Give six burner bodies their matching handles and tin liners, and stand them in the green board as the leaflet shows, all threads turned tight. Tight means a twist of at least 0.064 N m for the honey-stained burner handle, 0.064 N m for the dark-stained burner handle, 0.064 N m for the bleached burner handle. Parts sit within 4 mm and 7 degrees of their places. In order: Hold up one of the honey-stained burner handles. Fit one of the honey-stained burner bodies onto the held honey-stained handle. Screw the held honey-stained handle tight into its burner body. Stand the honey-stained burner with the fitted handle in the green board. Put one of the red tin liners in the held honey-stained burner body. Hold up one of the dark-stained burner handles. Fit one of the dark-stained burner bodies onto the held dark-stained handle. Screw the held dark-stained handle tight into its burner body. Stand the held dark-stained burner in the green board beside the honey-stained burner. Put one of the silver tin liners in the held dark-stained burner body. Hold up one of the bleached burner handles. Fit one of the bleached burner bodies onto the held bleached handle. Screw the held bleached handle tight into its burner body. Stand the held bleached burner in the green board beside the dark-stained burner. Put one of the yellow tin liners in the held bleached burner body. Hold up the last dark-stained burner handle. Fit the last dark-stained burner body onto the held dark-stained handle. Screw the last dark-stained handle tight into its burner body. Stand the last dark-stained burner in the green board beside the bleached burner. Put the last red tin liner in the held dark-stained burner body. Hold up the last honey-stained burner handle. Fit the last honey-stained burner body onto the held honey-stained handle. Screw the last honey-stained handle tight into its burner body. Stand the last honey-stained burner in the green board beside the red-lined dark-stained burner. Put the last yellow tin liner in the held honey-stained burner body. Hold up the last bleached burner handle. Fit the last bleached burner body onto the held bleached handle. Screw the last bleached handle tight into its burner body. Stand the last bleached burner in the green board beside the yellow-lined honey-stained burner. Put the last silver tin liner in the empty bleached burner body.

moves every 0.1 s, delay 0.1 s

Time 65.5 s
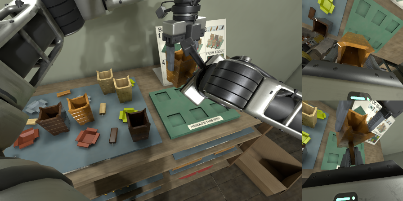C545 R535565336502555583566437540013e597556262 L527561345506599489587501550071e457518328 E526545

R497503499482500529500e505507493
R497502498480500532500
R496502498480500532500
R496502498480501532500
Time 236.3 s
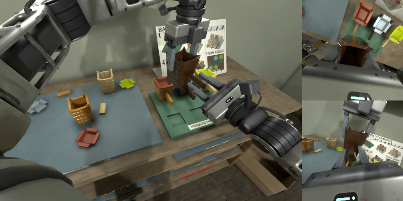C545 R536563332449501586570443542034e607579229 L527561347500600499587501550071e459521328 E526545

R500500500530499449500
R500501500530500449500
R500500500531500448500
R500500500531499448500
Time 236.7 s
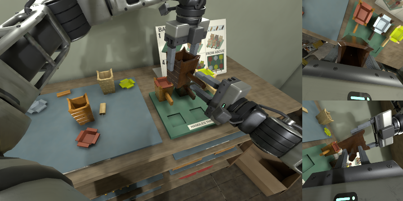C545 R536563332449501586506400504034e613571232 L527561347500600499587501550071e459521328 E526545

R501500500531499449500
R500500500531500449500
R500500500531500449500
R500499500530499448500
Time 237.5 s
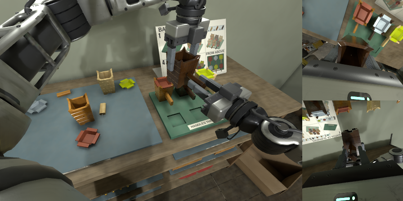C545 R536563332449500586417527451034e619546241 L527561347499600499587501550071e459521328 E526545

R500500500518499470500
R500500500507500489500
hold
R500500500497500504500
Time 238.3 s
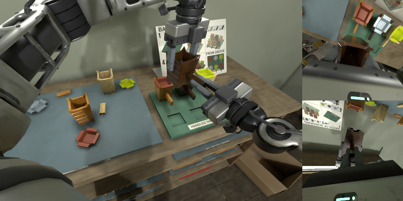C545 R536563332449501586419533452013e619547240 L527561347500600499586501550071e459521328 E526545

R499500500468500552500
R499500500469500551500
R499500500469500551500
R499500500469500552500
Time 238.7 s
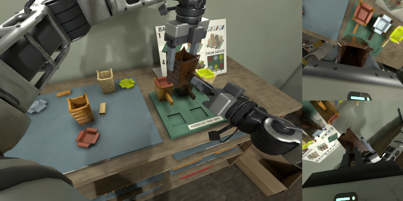C545 R536563332449500586427447457013e617559236 L527561347500600499586501550071e459521328 E526545

R499500500469500552500
R499500500469500551500
R499500500469500551500
R499500500469500552500
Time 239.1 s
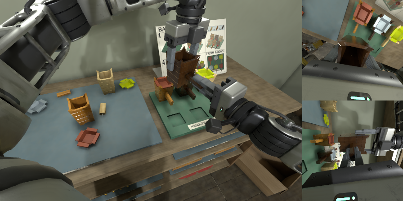C545 R536563332449501586490401495013e614569233 L527561347499600499586501550071e459521328 E526545

R499500500469500552500
R500500500470499551500
R500500500470500551500
R499500500469500552500
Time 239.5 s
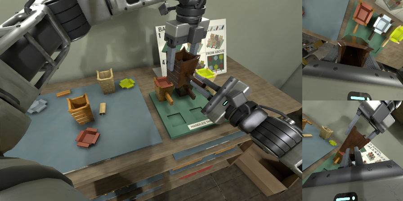C545 R536563332449501586561429537013e609577230 L527561347499600499586501550071e459521328 E526545

R499500500469500552500
R499500500470500552500
R499500500470500551500
R500500500470500551500e475520496
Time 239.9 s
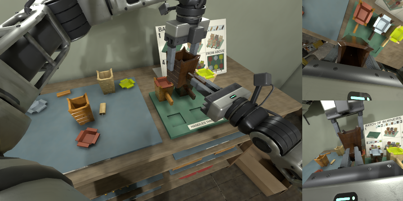C545 R536563332449501586586512550013e601587227 L527561347499600499587501550071e459521328 E526545

R500500500470500552500
R499500501469500552500
R499500500469500552500
R499500500469500551500
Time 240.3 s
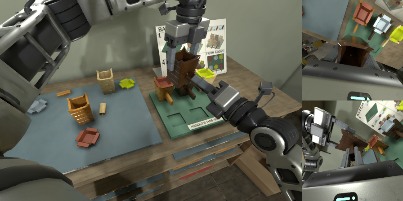C545 R536563332449501586538590521013e583599225 L527561347499600499586501550071e459521328 E526545

R500500500470500551500
R500500501470500552500
R499500501469501552500
R499500500471500548500
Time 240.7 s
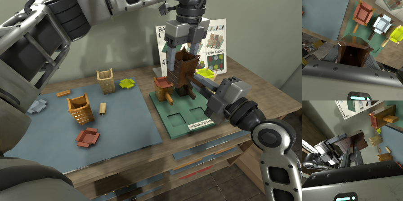C545 R536563332449501586472594483013e569603225 L527561347499600499586501550071e459521328 E526545

R500500500482500530500
R500500500493500511500
hold
hold
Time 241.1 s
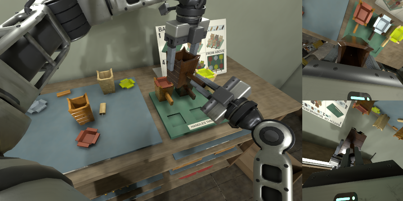C545 R536563332449501586434564460013e557604226 L527561347500600499586501550071e459521328 E526545

R500500500500500500521
hold
hold
hold
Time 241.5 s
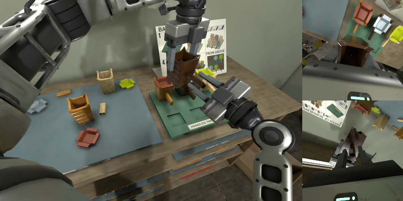C545 R536563332449501586434564460034e557604226 L527561347500600499587501550071e459521328 E526545

R500500500502500496500
R500500500513499478500
R500499500525499459500
R500500500530499450500
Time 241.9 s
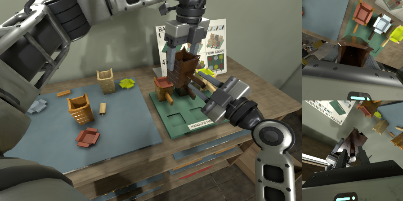C545 R536563332449501586450581469034e560604226 L527561347500600499587501550071e459521328 E526545

R499500500531500448500
R499500500532500448500
R500500499531499448500
R501500499531499448500
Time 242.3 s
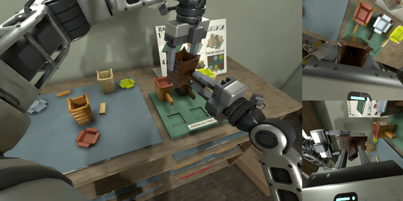C545 R536563332449500586523596513034e578600225 L527561347500600499587501550071e459521328 E526545

R500500500531499448500
R500500500531499448500
R500500500531499448500
R500500500531499449500
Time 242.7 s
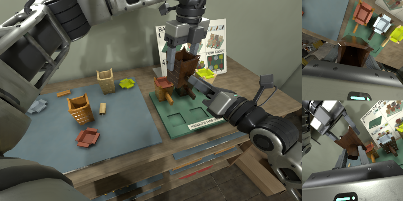C545 R536563332449501586579539547034e595591227 L527561347500600499587501550071e459521328 E526545

R500500500531500449500
R500500500531500448500
R500500499531499448500
R500500499531499449500
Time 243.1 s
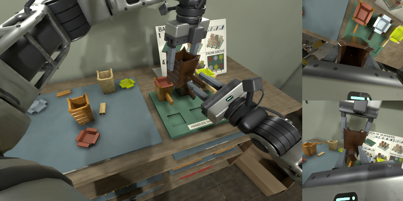C545 R536563332448501586570442542034e607579230 L527561347500600499587501550071e459521328 E526545

R500500500531500449500
R500500500531500449500
R500500500530500449500
R500500500530500449500
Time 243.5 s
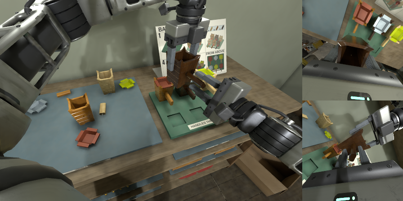C545 R536563332448500586515402509034e611573231 L527561347500600499587501550071e459521328 E526545

R500500500531499448500
R500500500531499448500
R500500500531500449500
R500500500531500449500
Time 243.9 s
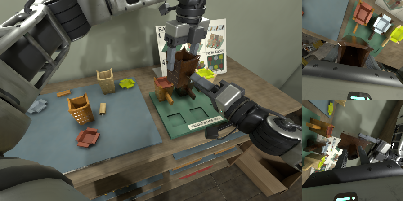C545 R536563332448501586443425466034e616564234 L527561347500600499587501550071e459521328 E526545

R500500500531499449500
R500500500531499448500e506469511
R500500500531500448500
R500499500531500449500
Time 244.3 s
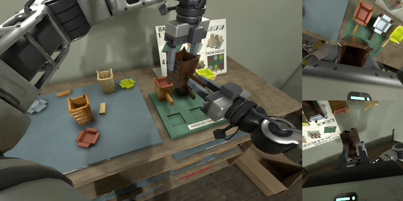C545 R536563332448500586415506448034e618553238 L527561347499600499587501550071e459521328 E526545

R500500500528500453466
R500500500517500470500
R499500500506500489500
hold
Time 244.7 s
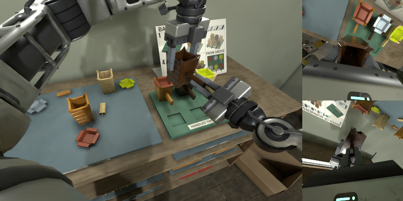C545 R536563332449501586434564461013e619542242 L527561347500600499587501550071e459521328 E526545

R500500500498499504500
R500500500487499522500
R499500500475500541500
R499500500469500550500
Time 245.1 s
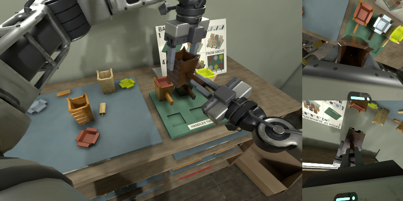C545 R536563332449500586419534452013e619547240 L527561347500600499586501550071e459521328 E526545

R499500500469500551500
R499500500469500551500
R499500500469500552500
R499500500469500552500
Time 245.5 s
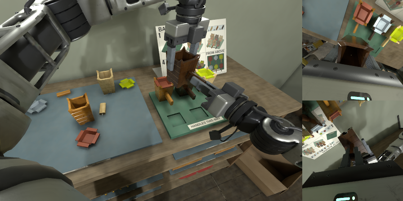C545 R536563332449500586422457454013e617557237 L527561347500600499586501550071e459521328 E526545

R499500500469499552500
R499500500469499551500
R499500500469499551500
R499500500469499551500
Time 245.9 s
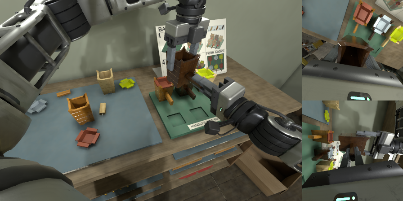C545 R536563332449501586489401495013e613569233 L527561347499600499586501551071e459521328 E526545

R499500500469499552500
R499500500469500552500
R499500500469500551500
R499500500470499551500e489515495
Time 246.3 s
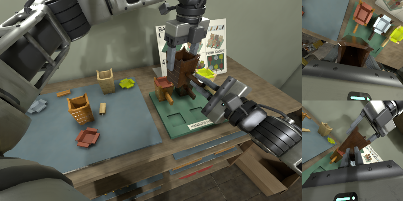C545 R536563332449501586553422532013e610576231 L527561347499600499586501550071e459521328 E526545

R499500500470500552500
R499500500469500552500
R499500500469500552500
R499500500470500551500
